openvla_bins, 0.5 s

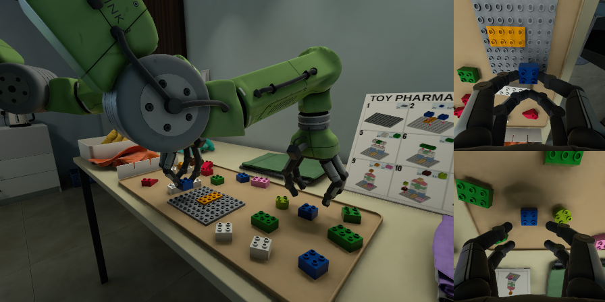R 194 92 497, 12 94 33, -71 -15 69, 54, tips 19 -35 147, 18 35 147, -18 34 146, -18 -34 147. L -123 71 583, -7 94 34, -72 19 -67, 24, tips 18 18 146, 18 -22 146, -18 -5 145, -18 4 145. Base. Camera 1031, -3 -97 -24

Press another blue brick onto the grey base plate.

128 128 128 128 128 128 109 128 128 128 128 128 128 128 128 128 128 128 128 134 146 120 128 126 127 19 128 128 128 128 128 128 128 128 128 128 128 128 128 128 128
